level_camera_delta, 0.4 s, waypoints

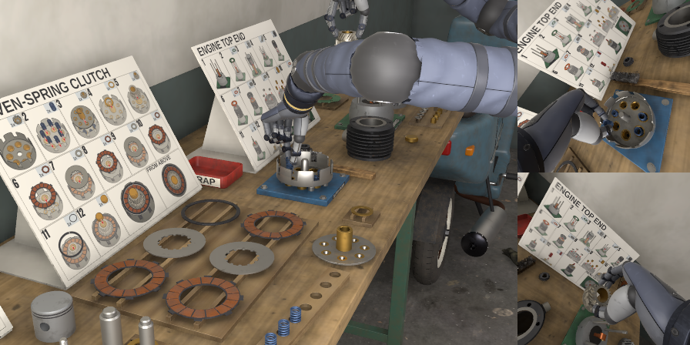R 211 268 1565, 0 100 0, -93 0 36, 38, tips 15 19 124, 24 72 125, 6 73 125, -10 43 56, -22 42 51. L 63 457 1223, 0 100 -1, 43 -1 -90, 3, tips 15 -33 124, 16 -58 125, 6 -45 63, -10 -43 56, -22 -42 51. Base. Camera 532, 0 37 93, 100 0 0

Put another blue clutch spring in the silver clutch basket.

R500499500500500500485t503529492i498487497m500485495r500499500l501499501 L501520500500500500497t501489496i502512496r500500500l500500500 B500500500
